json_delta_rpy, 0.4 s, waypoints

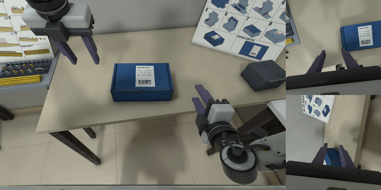R 442 -197 889, 94 0 -34, -34 -1 -94, 44. L 492 181 1005, 24 1 -97, 1 -100 0, 60. Base. Head 0 54. Camera 143 0 1294, 59 0 -81, 0 -100 0

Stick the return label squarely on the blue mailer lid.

{"done": true}
